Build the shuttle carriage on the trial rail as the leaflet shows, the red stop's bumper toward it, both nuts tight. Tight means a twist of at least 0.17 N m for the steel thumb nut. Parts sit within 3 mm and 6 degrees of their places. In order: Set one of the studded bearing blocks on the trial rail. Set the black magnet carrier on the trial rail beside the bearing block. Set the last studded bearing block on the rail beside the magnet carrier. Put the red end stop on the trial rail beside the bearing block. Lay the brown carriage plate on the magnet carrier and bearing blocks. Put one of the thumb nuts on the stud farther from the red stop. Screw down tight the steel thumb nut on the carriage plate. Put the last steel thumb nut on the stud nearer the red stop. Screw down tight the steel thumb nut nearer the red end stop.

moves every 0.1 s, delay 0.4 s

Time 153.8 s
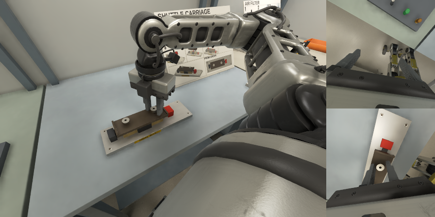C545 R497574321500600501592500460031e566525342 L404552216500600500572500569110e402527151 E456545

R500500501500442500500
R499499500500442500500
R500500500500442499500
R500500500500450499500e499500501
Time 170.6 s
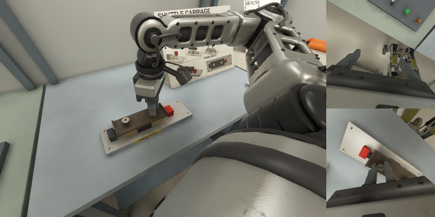C545 R497575322500600500466500406021e566523342 L404552216500600500572500569110e402527151 E456545

R500500500500558500500
R500500500500558500500
R500500500500558500500e500495499
R500500500500556500500
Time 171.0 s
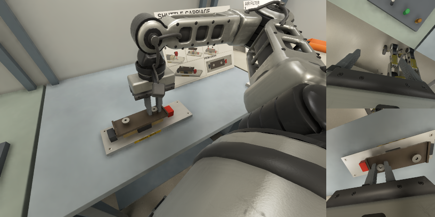C545 R497575322500600500406500466021e566522342 L404552216500600500572500569110e402527151 E456545

R500500500500543500500
R500500500500528500500
R500500500500514500500
hold
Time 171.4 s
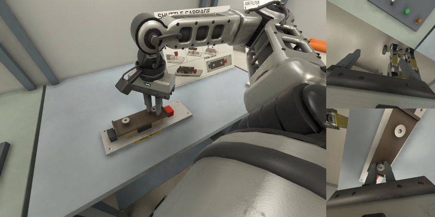C545 R497575322500600500413500549021e566522342 L404552216500600500572500569110e402527151 E456545

hold
R500500500500500500515
R500500500500500500510
hold
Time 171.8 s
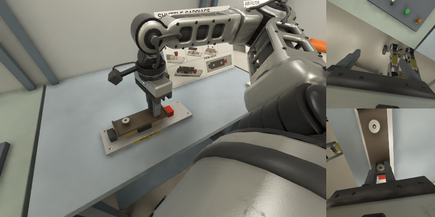C545 R497575322500600500444500583021e566521341 L404552216500600500572500569110e402527151 E456545

hold
R500500500500495500500
R500500500500475500500
R500500500500455500500
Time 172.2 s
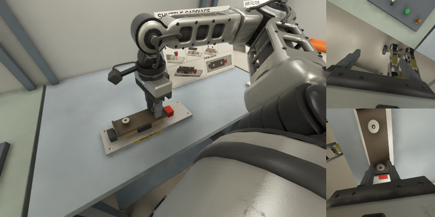C545 R497575322500600500444500583036e566521341 L404552216500600500572500569110e402527151 E456545

R500500500500445500500e500500500
R500500500500442500500
R500500500500441500500
R500500500500442500500
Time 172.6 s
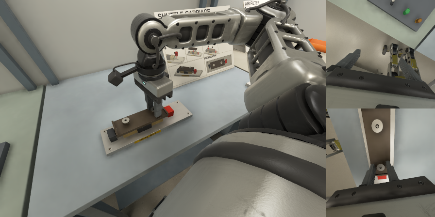C545 R497575321500600500432500573031e566522342 L404552216500600500572500569110e402527151 E456545

R500500500500442500500e500500500
R500500500500442500500
R500500500500442500500
R500500500500442500500
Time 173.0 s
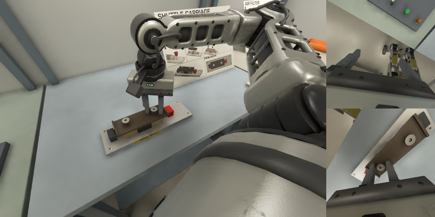C545 R497575321500600500400500498031e566522342 L404552216500600500572500569110e402527151 E456545

R500500500500442500500e500499500
R500500500500442500500
R500500500500441500500
R500500500500441500500
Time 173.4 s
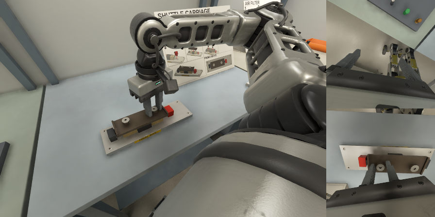C545 R497575321500600500437500423031e566523342 L404552216500600500572500569110e402527151 E456545

R500500500500442500500
R500500500500442500500e501500500
R500500500500442500500
R500500500500442500500
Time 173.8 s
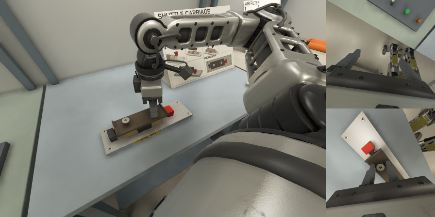C545 R497575322500600500518500402031e566524342 L404552216500600500572500569110e402527151 E456545

R500500500500442500500
R500500501500442500500e501501500
R500500500500442500500
R500500500500442499500
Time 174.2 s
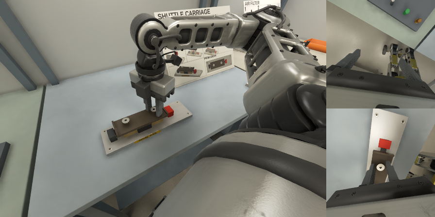C545 R497575321500600500581500441031e566525342 L404553216500600500572500569110e402527151 E456545

R500500500500442499500
R500500500500442500500e501501500
R500500500500442500500
R500500500500444500500
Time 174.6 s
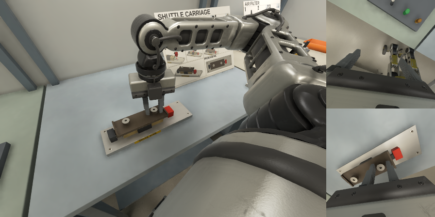C545 R497575322499600500594500534031e566526342 L404553216500600500572500569110e402527151 E456545

R500500500500457500500
R500500500500472500469e501499500
R500500500500486500500
hold
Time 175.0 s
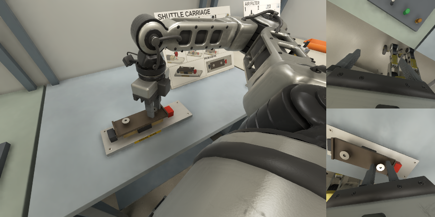C545 R497575322500600500535500594031e566527342 L404553216500600500572500569110e402527151 E456545

hold
R500500500500504500500
R500500500500523500500
R500500500500544500500
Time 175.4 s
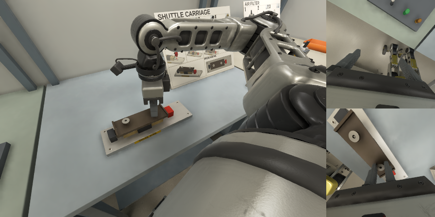C545 R497575322500600500489500599021e566527342 L404553216500600500572500569110e402527151 E456545

R500500500500554500500e500496499
R500500500500556500500
R500500500500556500500
R500500500500555500500
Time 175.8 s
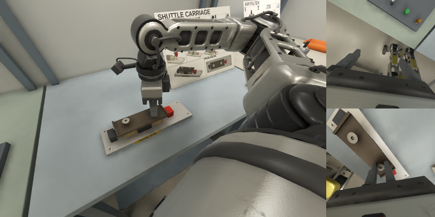C545 R497575322500600500503500600021e566527342 L404553216500600500572500569110e402527151 E456545

R500500500500555500500
R500500500500556500500e501496500
R500500500500556500500
R500500500500556500500
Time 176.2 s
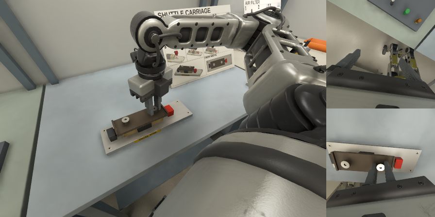C545 R497574322500600500568500574021e566525342 L404552216500600500572500569110e402526151 E456545

R500500500500555500500
R500500500500555500500
R500500500500556500500e500495499
R500500500500556500500
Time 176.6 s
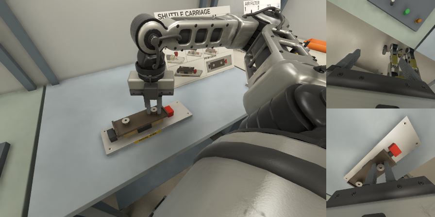C545 R497575322500600500600500500021e566525342 L404552216500600500572500569110e402527151 E456545

R500500500500556500500
R500500500500556500500
R500500500500555500500
R500500500500555500500e501495499
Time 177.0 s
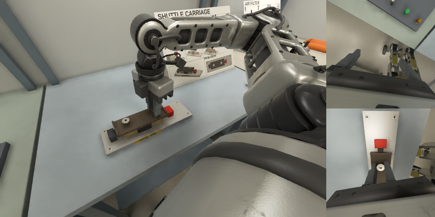C545 R497575322500600500560500420021e566524342 L404553216500600500572500569110e402527151 E456545

R500500500500556500500
R500500500500556500500
R500500500500556500500
R500500500501556500500
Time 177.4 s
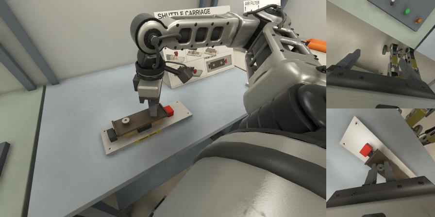C545 R497575322500600500491500400021e566524342 L404552216500600500572500569110e402527151 E456545

R500499500500556500500
R500499500500556500500e499495499
R500500500500556500500
R500500500500554500500
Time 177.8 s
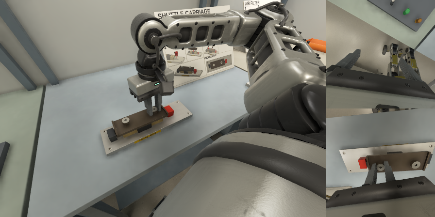C545 R497575322500600500415500447021e566523342 L404552216500600500572500569110e402527151 E456545

R500500500500542500500
R500500500500528500500
R500500500500515500500
hold
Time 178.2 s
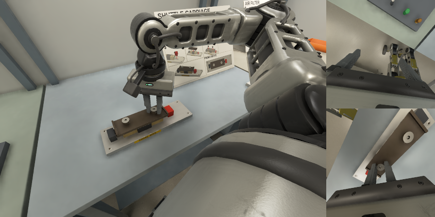C545 R497575322500600500401500516022e566521341 L404552216500600500572500569110e402527151 E456545

hold
R500500500500500500515
R500500500500500500510
hold
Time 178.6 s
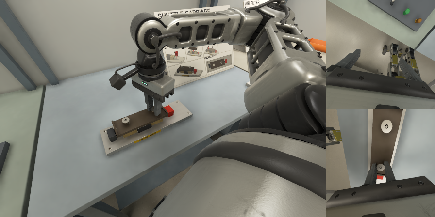C545 R497575322500600500425500566021e566522342 L404552216500600500572500569110e402527151 E456545

hold
R500500500500498500500
R500500500500487500500
R500500500500475500500
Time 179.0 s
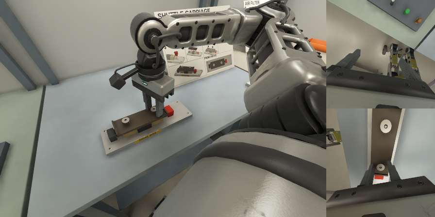C545 R497575322500600500425500566036e566522342 L404552216500600500572500569110e402527151 E456545

R500500500500473500500e501499500
R500500500500478500469
R500500500500488500500
hold
